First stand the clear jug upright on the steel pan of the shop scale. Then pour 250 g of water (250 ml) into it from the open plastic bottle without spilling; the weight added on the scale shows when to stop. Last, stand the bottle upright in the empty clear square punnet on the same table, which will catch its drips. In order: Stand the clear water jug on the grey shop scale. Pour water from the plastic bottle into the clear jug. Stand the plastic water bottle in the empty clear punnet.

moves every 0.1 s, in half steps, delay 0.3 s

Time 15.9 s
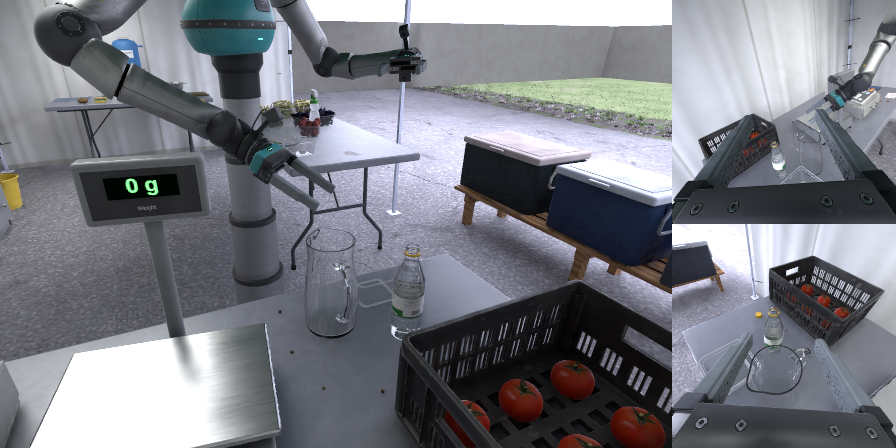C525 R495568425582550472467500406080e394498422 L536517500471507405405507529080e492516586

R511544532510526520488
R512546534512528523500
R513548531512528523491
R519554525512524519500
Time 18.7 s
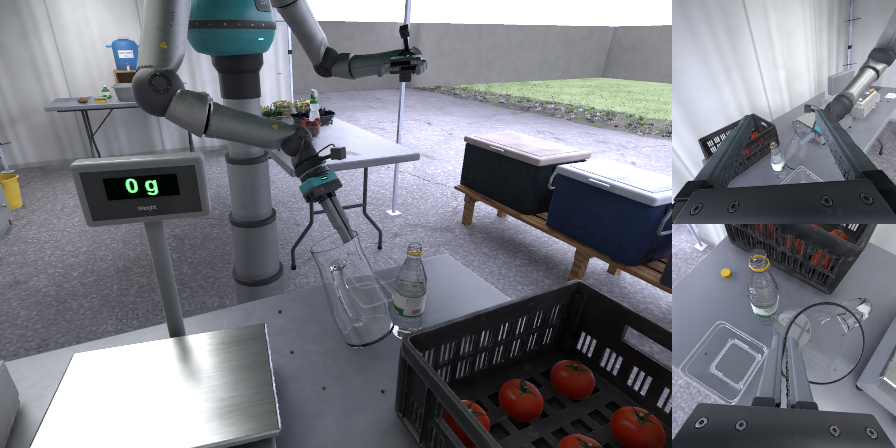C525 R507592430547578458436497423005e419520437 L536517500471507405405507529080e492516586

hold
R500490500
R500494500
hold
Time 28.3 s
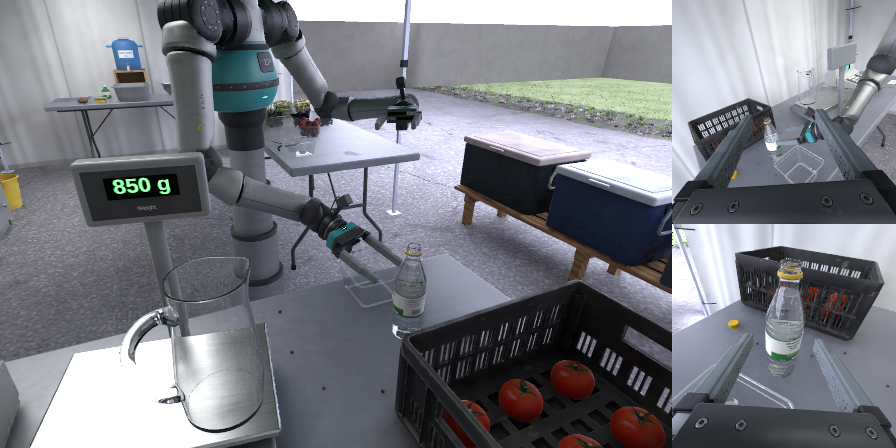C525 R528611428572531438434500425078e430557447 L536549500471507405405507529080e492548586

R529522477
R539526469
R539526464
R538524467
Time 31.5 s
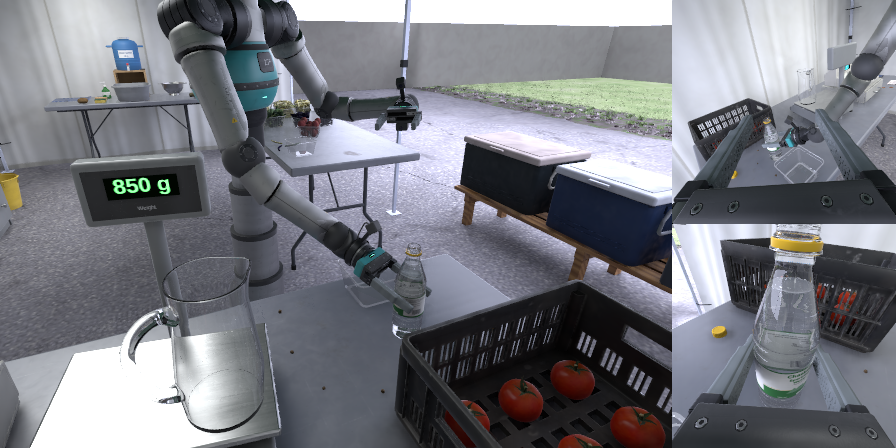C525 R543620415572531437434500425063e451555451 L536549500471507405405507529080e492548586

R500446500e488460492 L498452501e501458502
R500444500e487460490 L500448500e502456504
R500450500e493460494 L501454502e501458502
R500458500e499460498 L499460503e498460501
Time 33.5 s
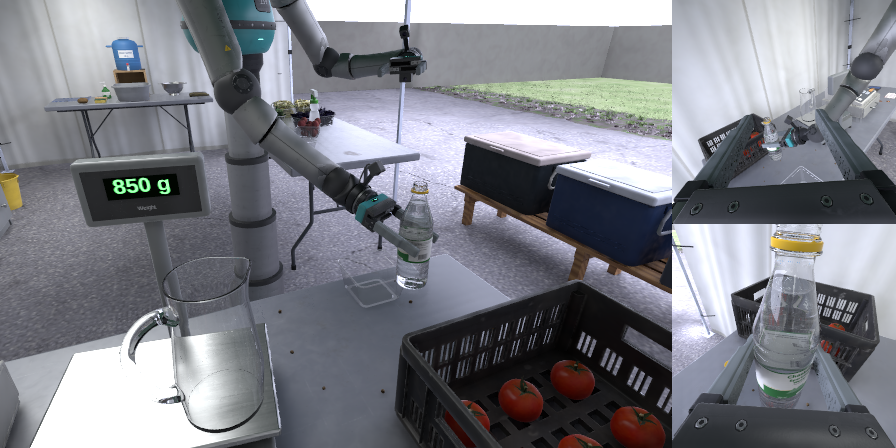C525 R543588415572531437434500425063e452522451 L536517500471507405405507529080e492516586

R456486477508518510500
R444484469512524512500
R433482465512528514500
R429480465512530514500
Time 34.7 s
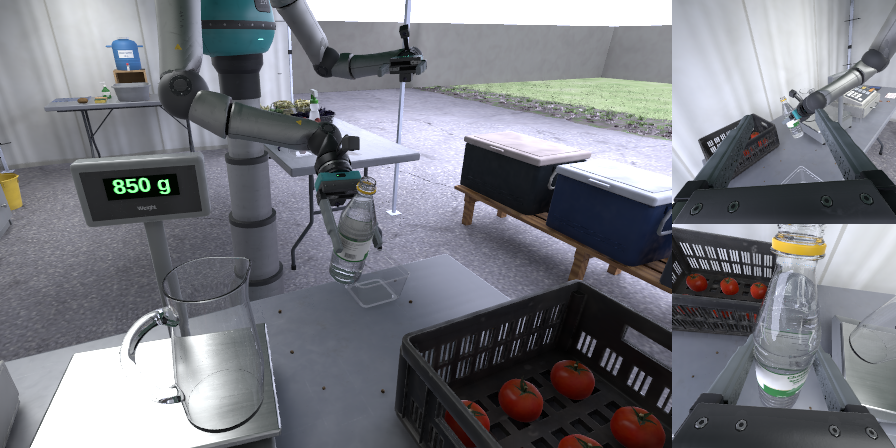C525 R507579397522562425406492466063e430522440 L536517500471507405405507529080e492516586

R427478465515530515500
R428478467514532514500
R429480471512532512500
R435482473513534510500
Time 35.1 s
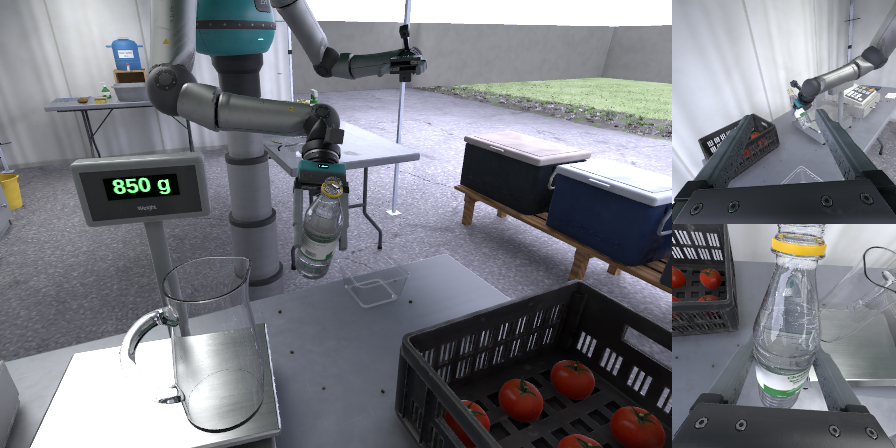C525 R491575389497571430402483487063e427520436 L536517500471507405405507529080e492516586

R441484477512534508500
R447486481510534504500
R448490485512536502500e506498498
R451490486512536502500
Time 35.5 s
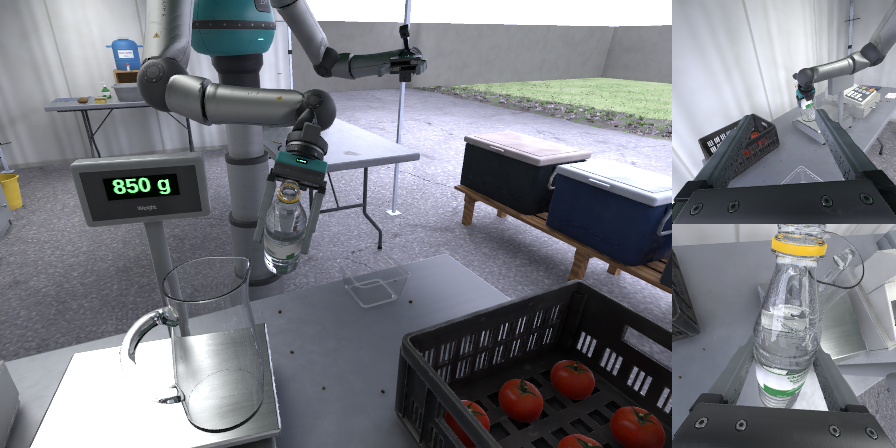C525 R476572383475577441403476509063e425517432 L536517500471507405405507529080e492516586

R454490489512534502500
R463490489516528502500
R475490493524520501500
R488490498525510498500
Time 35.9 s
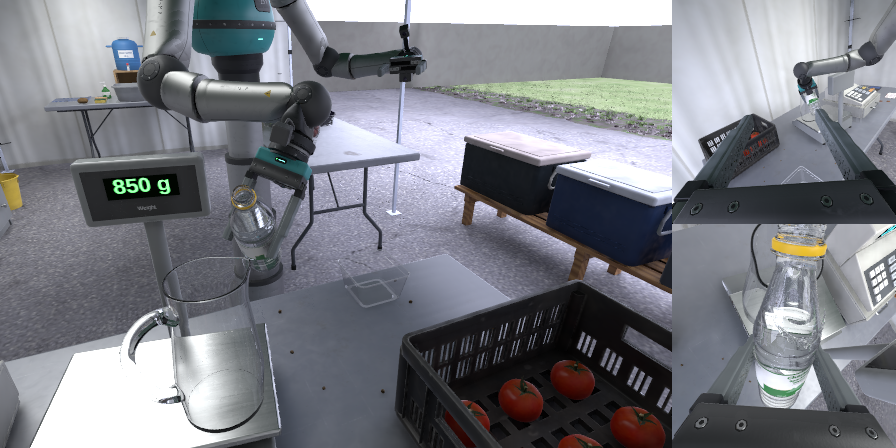C525 R465570380460581457409472532063e426516430 L536517500471507405405507529080e492516586

R497490503523502497500
R500492504516500498500
R501494502511500500500
R500496500506500500500
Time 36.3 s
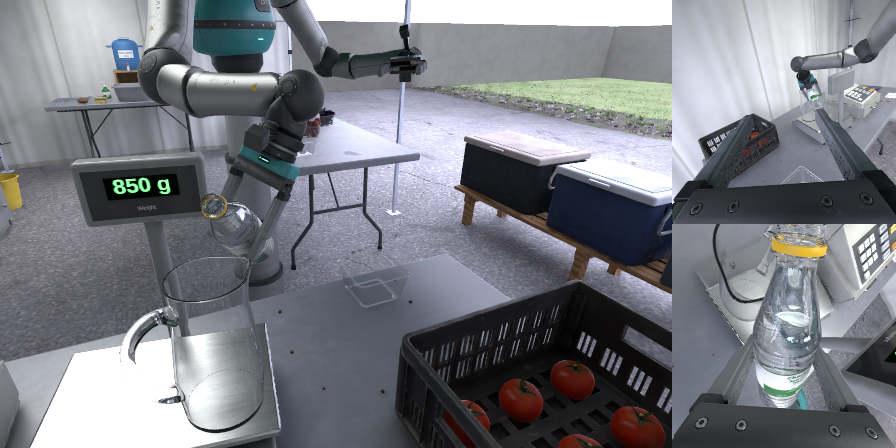C525 R460569379456587477414466538063e428513427 L536517500471507405405507529080e492516586

hold
hold
hold
hold
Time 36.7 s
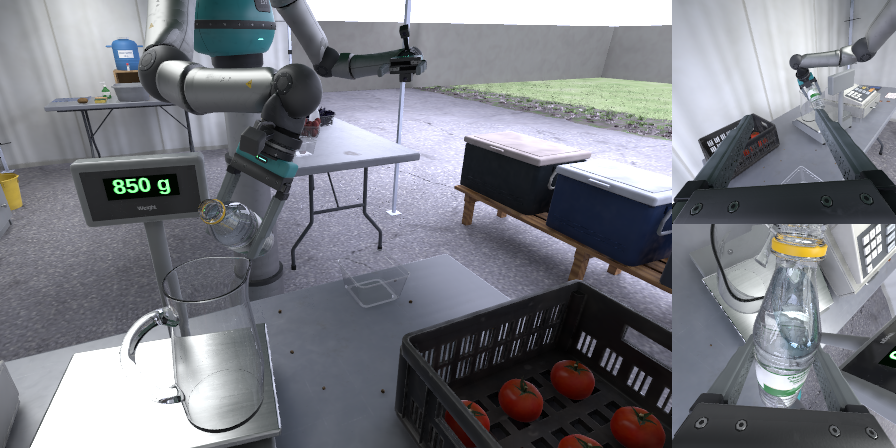C525 R460568379457589483413464535063e429512426 L536517500471507405405507529080e492516586

hold
hold
hold
hold
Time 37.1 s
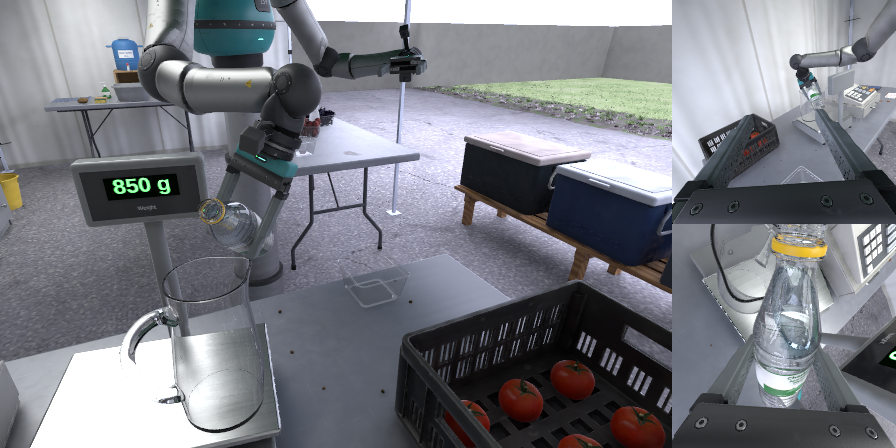C525 R460568379457589483413465535063e429512426 L536517500471507405405507529080e492516586

hold
hold
hold
hold
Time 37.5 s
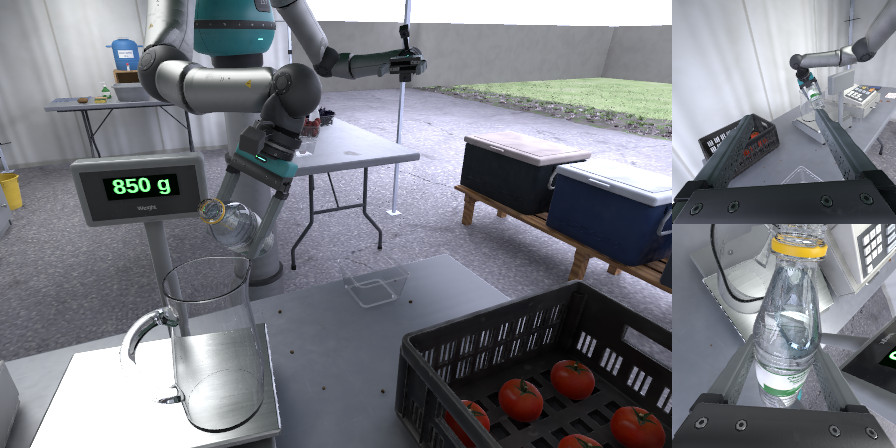C525 R460568379457589483413465535063e429512426 L536517500471507405405507529080e492516586

hold
R498494505516502498500
R495492509530504494500
R498492512536504494500
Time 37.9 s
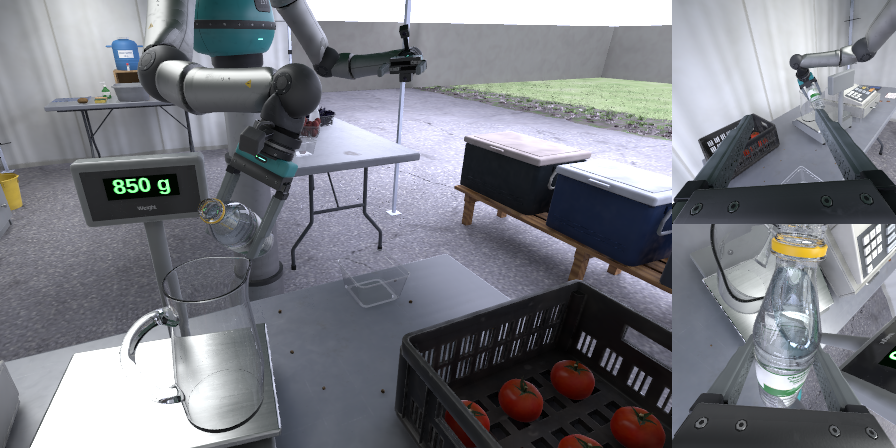C525 R460568379457589483413465535063e429512426 L536517500471507405405507529080e492516586

R501492517535502496500
R502490516531500496500
R504488514526500496500
R502488510523500497500
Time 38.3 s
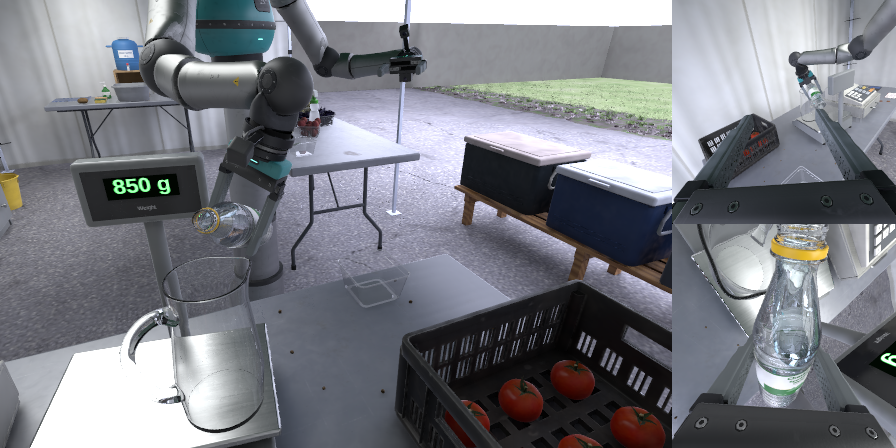C525 R459567381460592504413461529063e431510423 L536517500471507405405507529080e492516586

R501488508521500498500e512478482
R501492508521500498497e510474478
R500490504518500497497e512476482
R499488503513500499500e511482489
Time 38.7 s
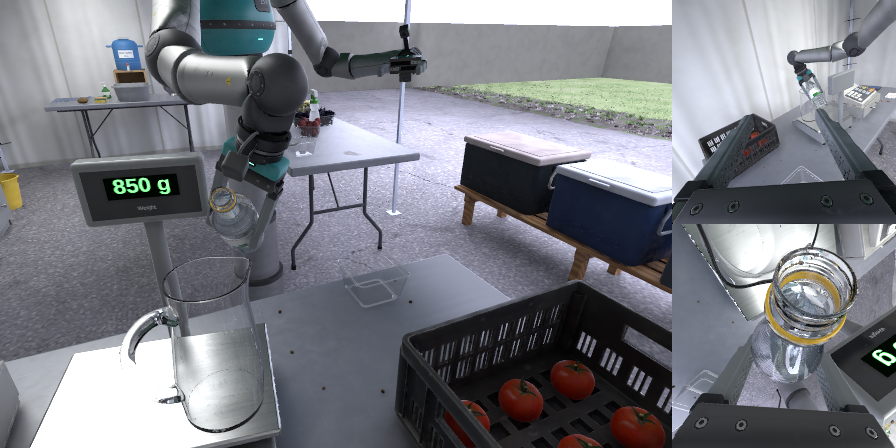C525 R460565384462590521412458521062e436506421 L536517500471507405405507529080e492516586

R501490502506500500497e508490492
R501496502504500500500e505494496
R500496500504500500500
R500494500504500500500
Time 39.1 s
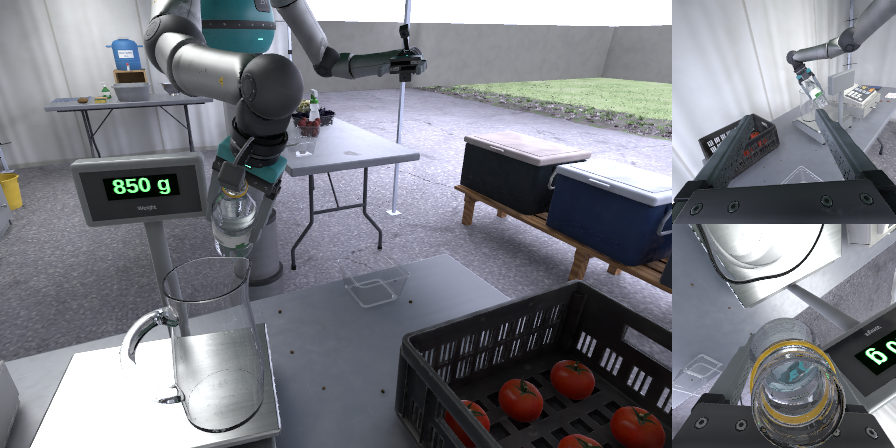C525 R460564385464588532411457516061e438502417 L536517500471507405405507529080e492516586

R501494502504500498500
R501494502504500498500
hold
R501496502503500501500
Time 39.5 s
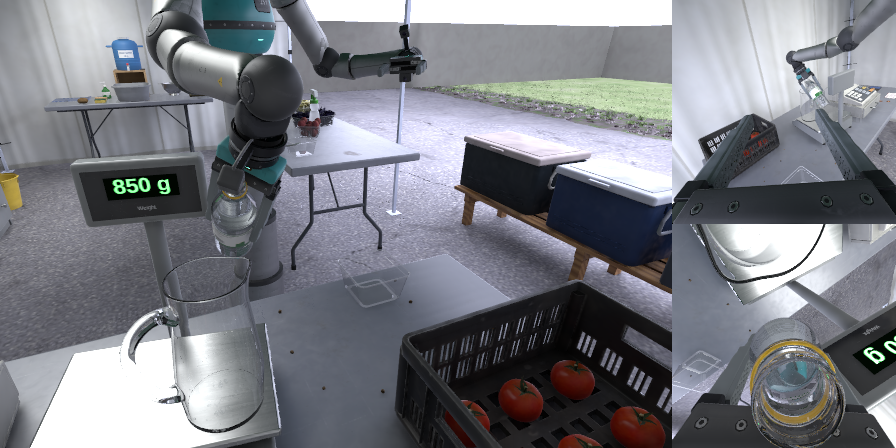C525 R460563385464587534411457515061e439500416 L536517500471507405405507529080e492516586

R501496502504500500500
hold
R500494500502500499500
R500494500503500501500
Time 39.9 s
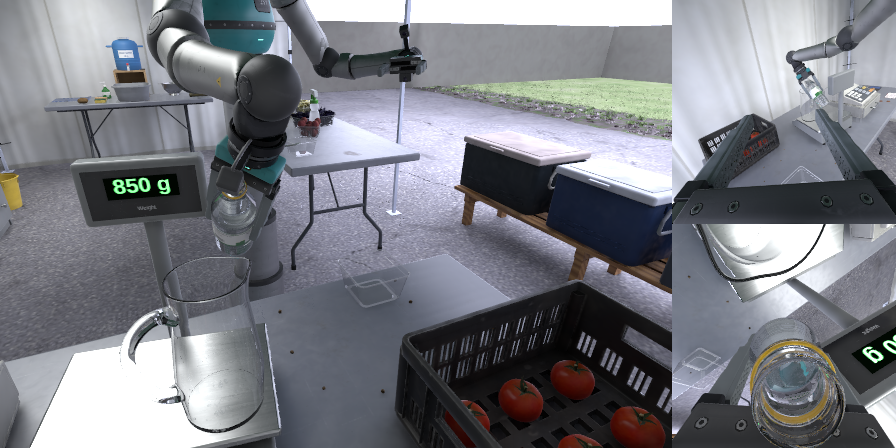C525 R460563385464586536411457514061e440500416 L536517500471507405405507529080e492516586

R500494500504500500500
hold
R500496500502500499500
hold
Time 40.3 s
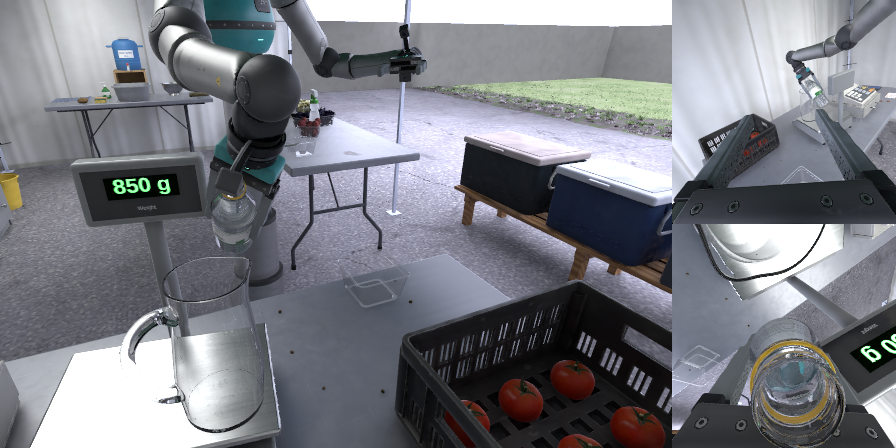C525 R460563385464585538411457513061e441499415 L536517500471507405405507529080e492516586

hold
hold
hold
hold
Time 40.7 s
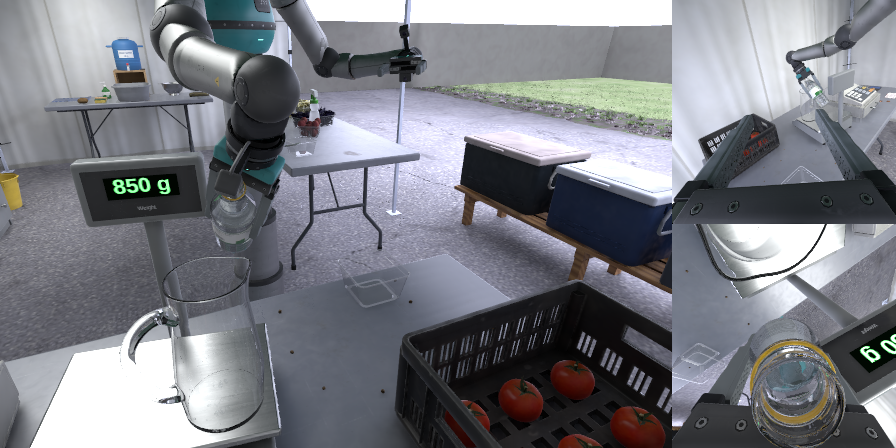C525 R460562385465585539411457513061e441498415 L536517500471507405405507529080e492516586

R501496502
hold
R500496500503500501500
R500494500506500500500
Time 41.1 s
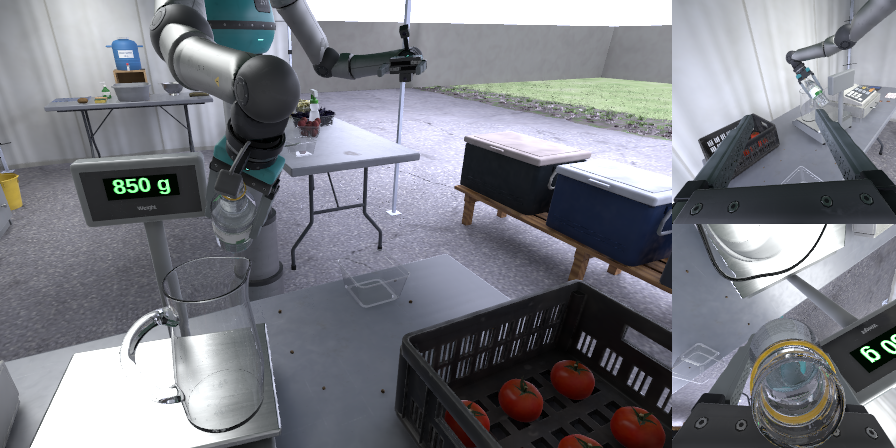C525 R460562385465585539411457513061e441498415 L536517500471507405405507529080e492516586

R501490502508500499500
hold
R500494500503500501500
R500494500503500501500
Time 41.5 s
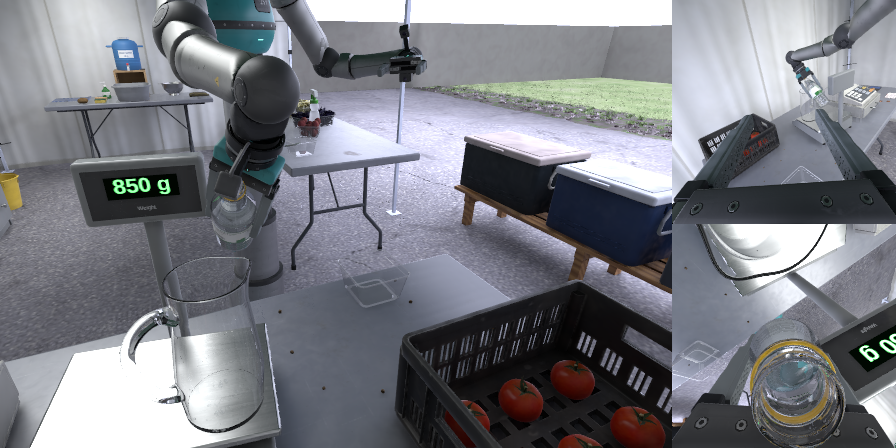C525 R460562386465584542410457511061e443497415 L536517500471507405405507529080e492516586

R500494500504500498500
R500496500502500499500
hold
hold
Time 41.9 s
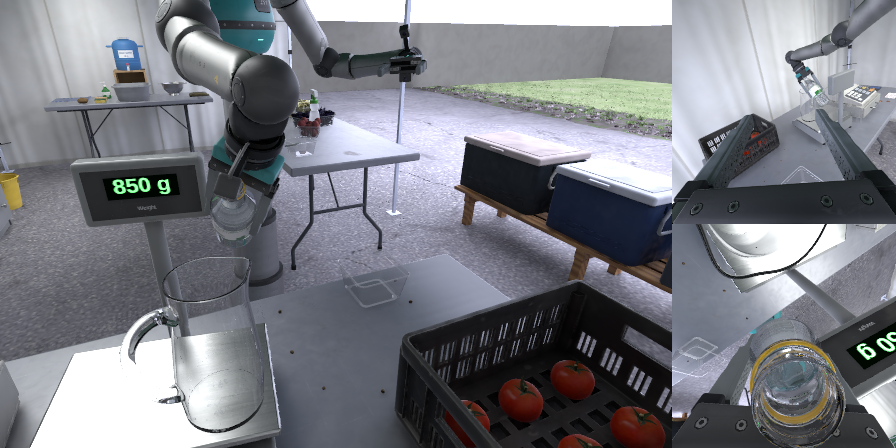C525 R460561386465583544410457510061e444496414 L536517500471507405405507529080e492516586

hold
hold
hold
hold
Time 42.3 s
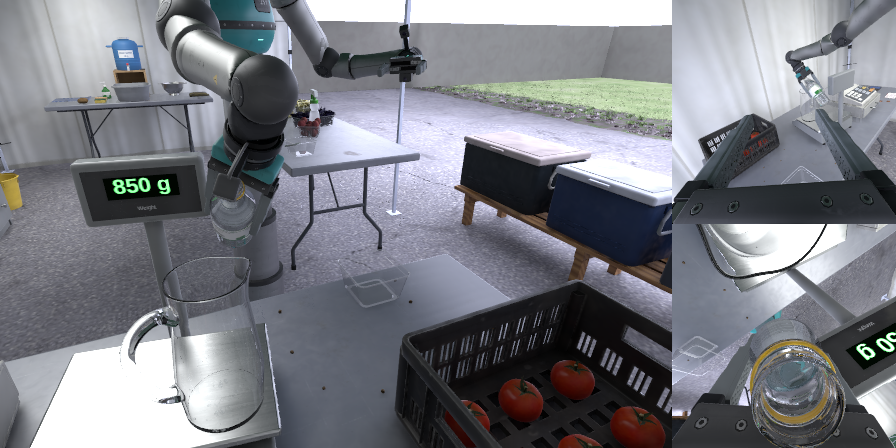C525 R460561386465583544410457510061e445495414 L536517500471507405405507529080e492516586

hold
R500492500506500500500
R500486500511500500500
R501486502508500499500
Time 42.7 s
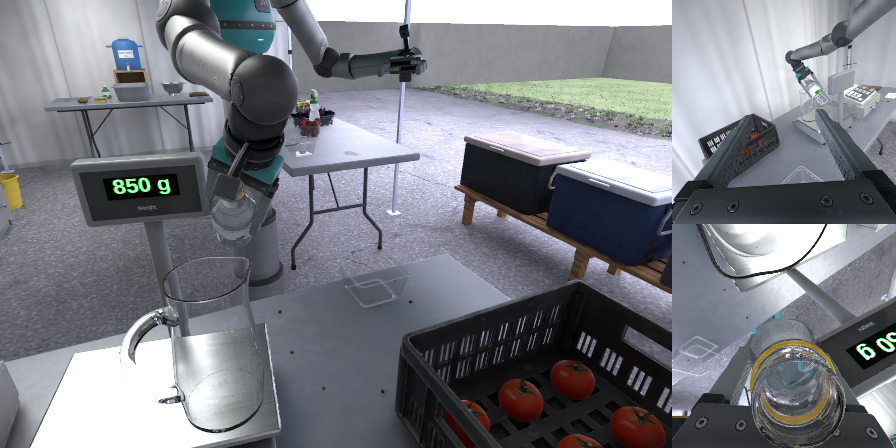C525 R460561386465583544410457510061e445495414 L536517500471507405405507529080e492516586

R501490502506500498500
R498492501504500500500
R500492500503500501500
hold
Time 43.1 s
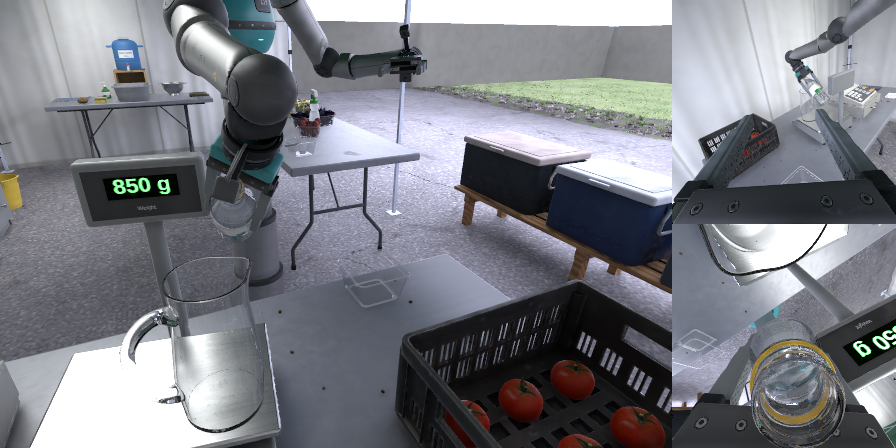C525 R460559386466581549410457508061e448492413 L537517500471507405405507529080e492516586

R500496500502500499500
R497496499
hold
hold
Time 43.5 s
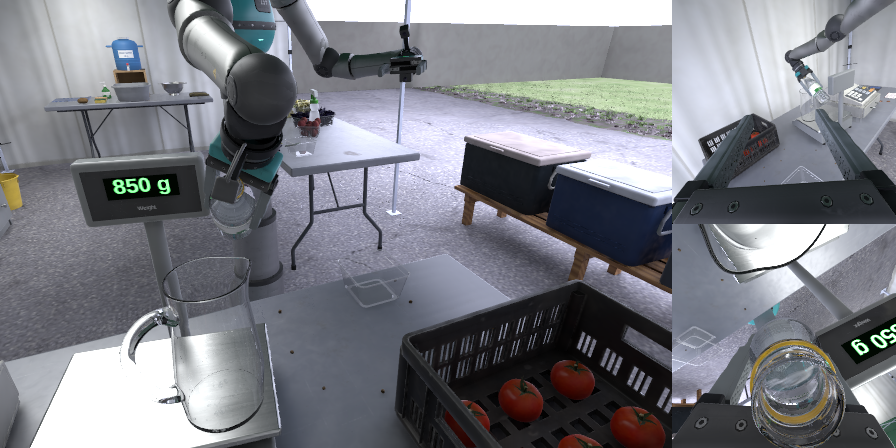C525 R460559386466580550410457507061e450489413 L536517500471507405405507529080e492516586

hold
hold
hold
hold
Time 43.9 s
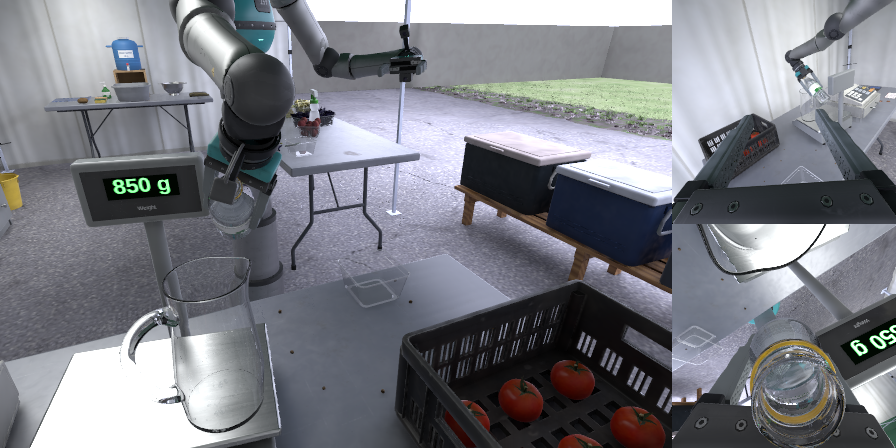C525 R460558386466580550410458507061e451488412 L536517500471507405405507529080e492516586

hold
hold
hold
hold
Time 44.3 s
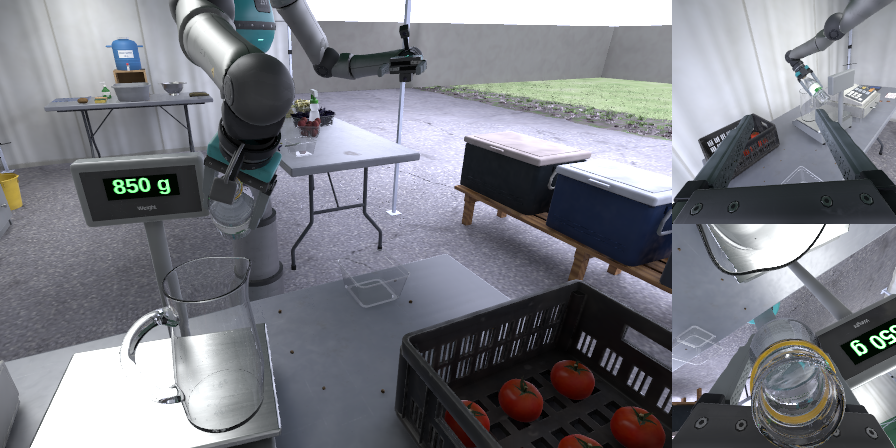C525 R460558386466580550410458507061e451488412 L536517500471507405405507529080e492516586

hold
hold
hold
hold
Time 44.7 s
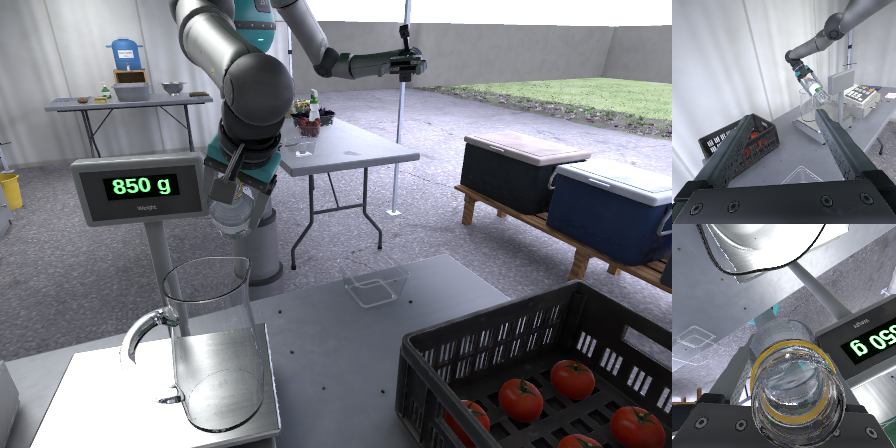C525 R460558386466580550410458507061e451488412 L536517500471507405405507529080e492516586

hold
hold
hold
hold
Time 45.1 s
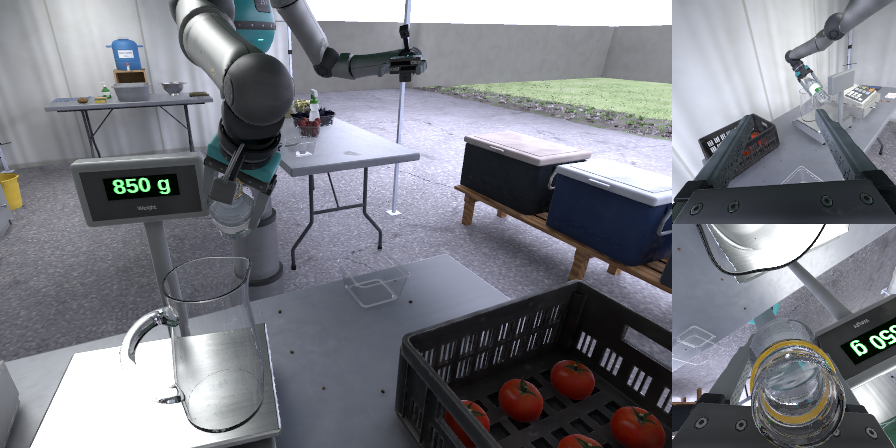C525 R460558386466580550410458507061e451488412 L536517500471507405405507529080e492516586

hold
hold
hold
hold
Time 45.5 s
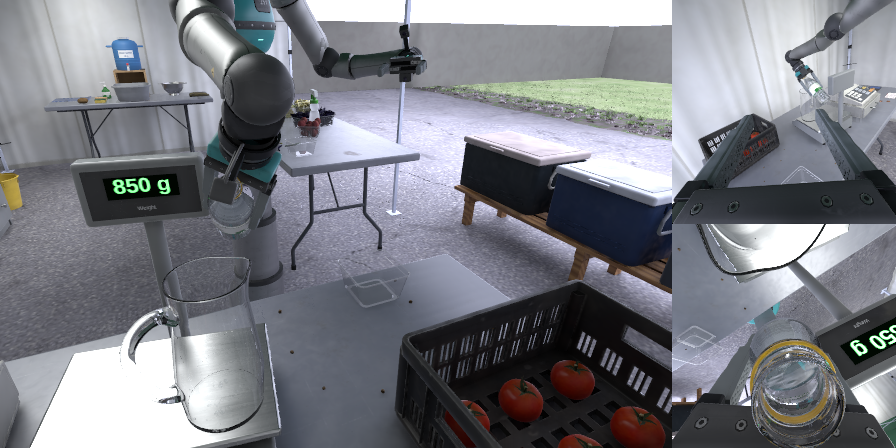C525 R460558386466580550410458507061e451488412 L536517500471507405405507529080e492516586

hold
hold
hold
hold
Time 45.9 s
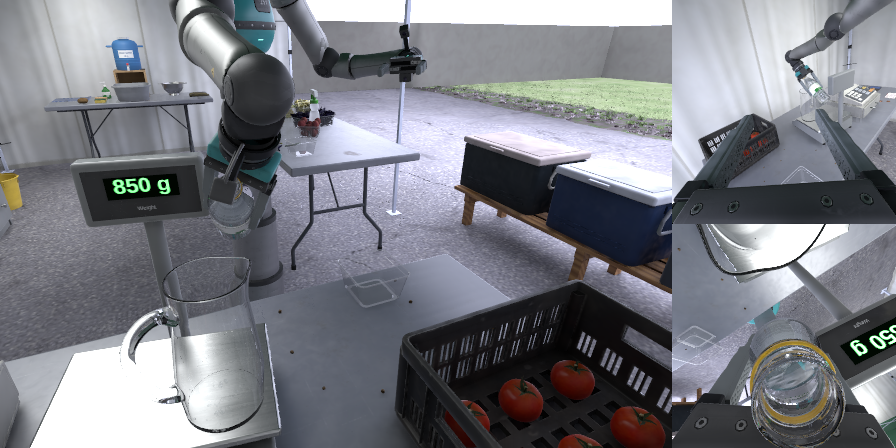C525 R460558386466580550410458507061e451488412 L536517500471507405405507529080e492516586

hold
hold
hold
hold
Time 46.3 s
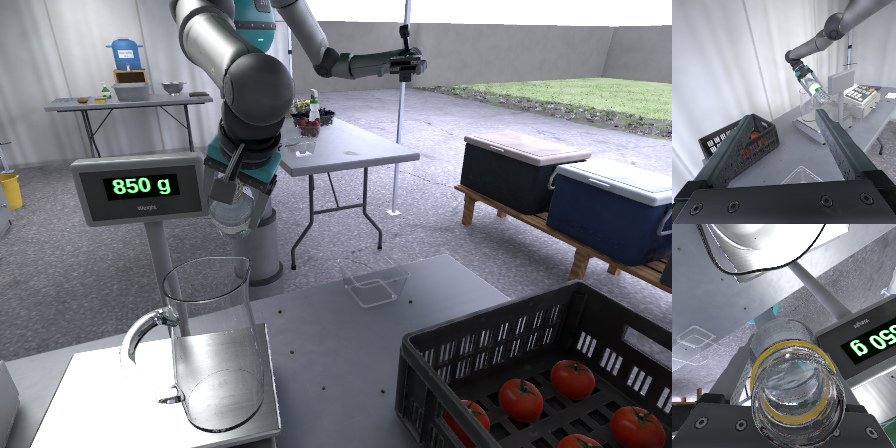C525 R460558386466580550410458507061e451488412 L536517500471507405405507529080e492516586

hold
hold
hold
hold
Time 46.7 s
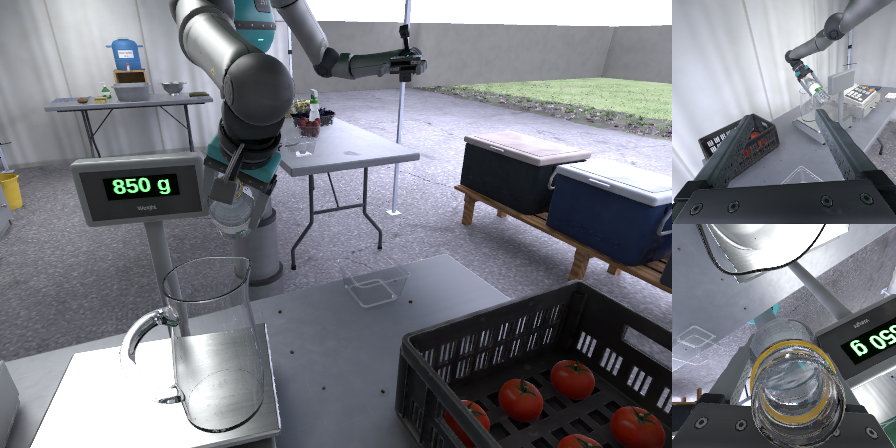C525 R460558386466580550410458507061e451488412 L536517500471507405405507529080e492516586

hold
hold
hold
hold
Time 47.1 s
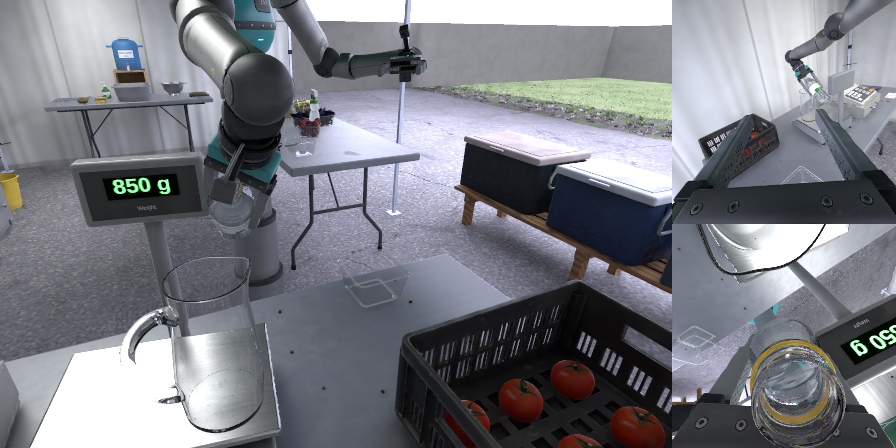C525 R460558386466580550410458507061e451488412 L536517500471507405405507529080e492516586

hold
hold
hold
hold
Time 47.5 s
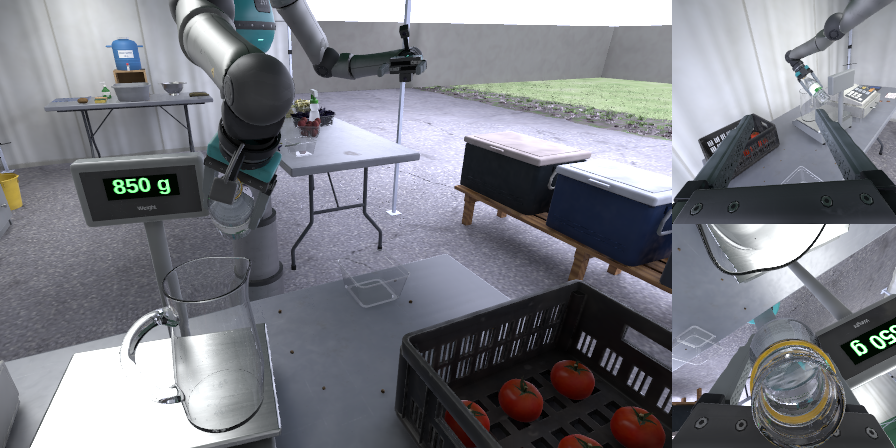C525 R460558386466580550410458507061e451488412 L536517500471507405405507529080e492516586

hold
hold
hold
hold
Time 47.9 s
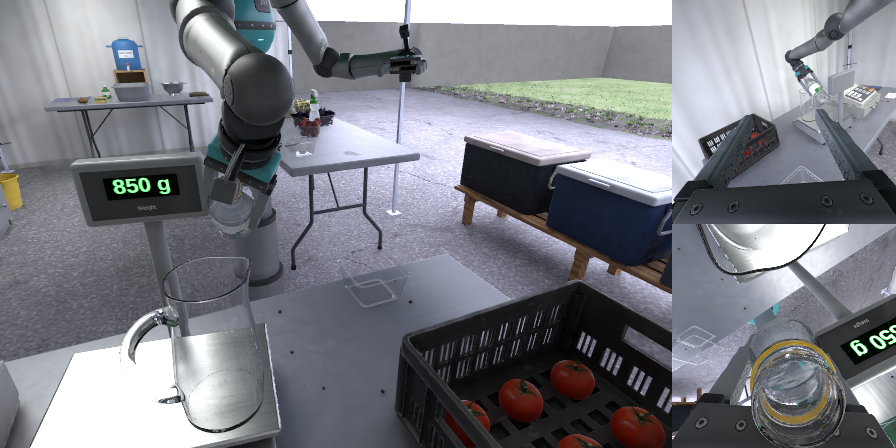C525 R460558386466580550410458507061e451488412 L536517500471507405405507529080e492516586

hold
hold
hold
hold
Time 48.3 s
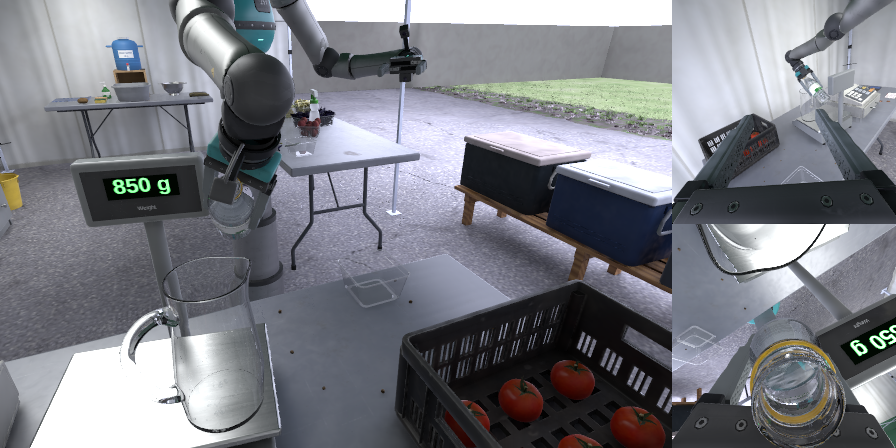C525 R460558386466580550410458507061e451488412 L536517500471507405405507529080e492516586

hold
hold
hold
hold
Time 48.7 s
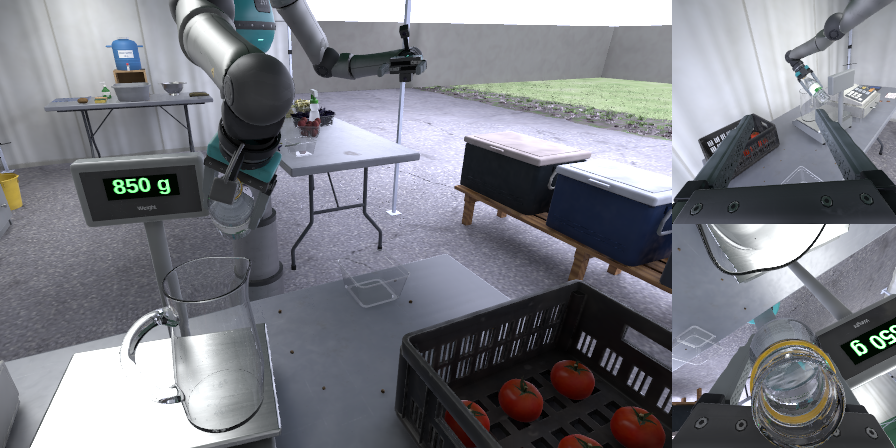C525 R460558386466580550410458507061e451488412 L536517500471507405405507529080e492516586

hold
hold
hold
hold
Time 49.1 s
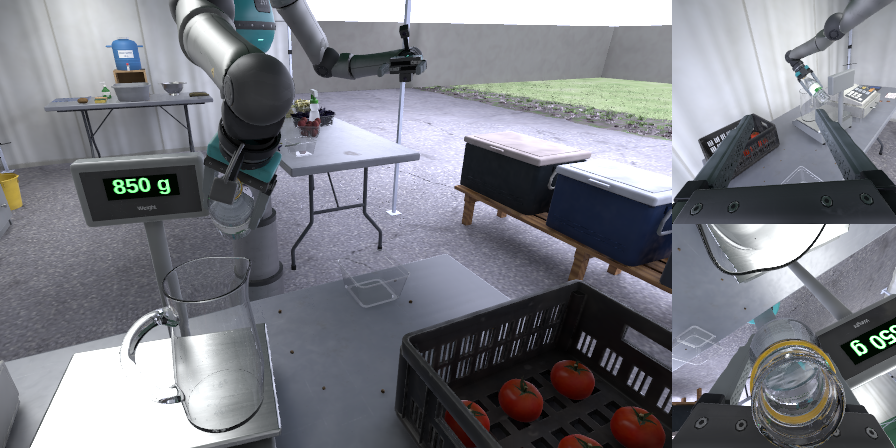C525 R460558386466580550410458507061e451488412 L536517500471507405405507529080e492516586

hold
hold
hold
hold
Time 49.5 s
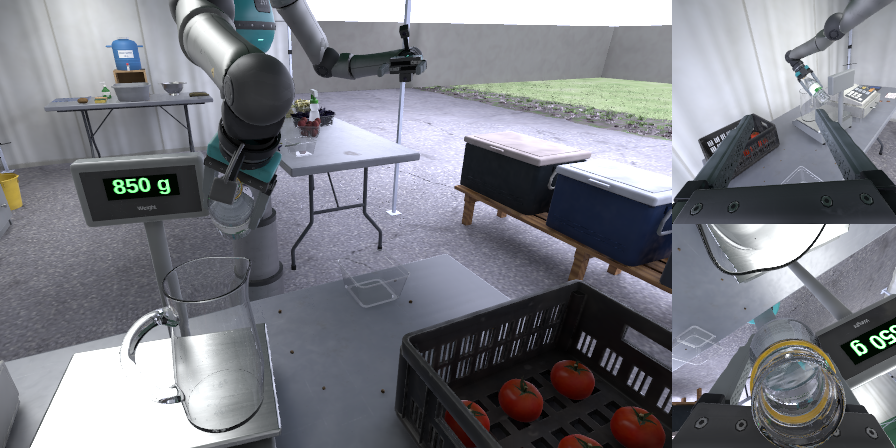C525 R460558386466580550410458507061e451488412 L536517500471507405405507529080e492516586

hold
hold
hold
hold
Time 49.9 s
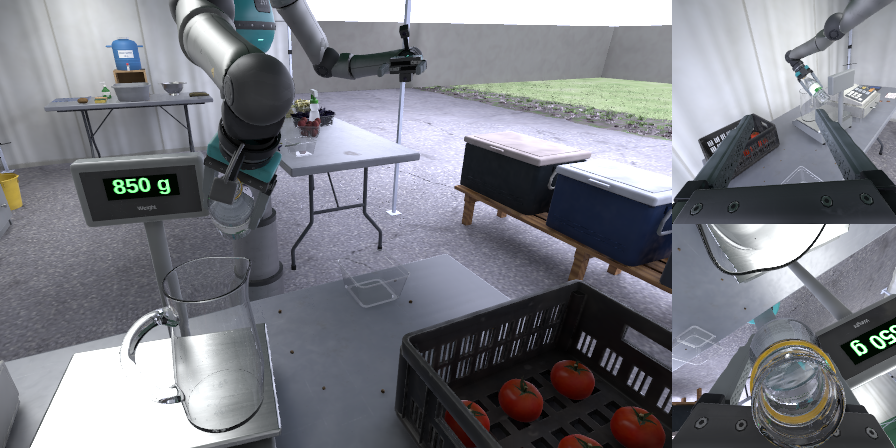C525 R460558386466580550410458507061e451488412 L536517500471507405405507529080e492516586

hold
hold
hold
hold
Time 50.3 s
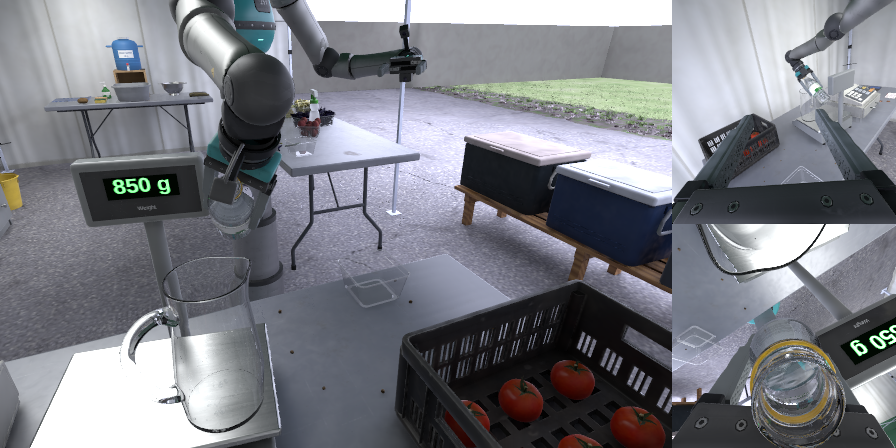C525 R460558386466580550410458507061e451488412 L536517500471507405405507529080e492516586

hold
hold
hold
hold
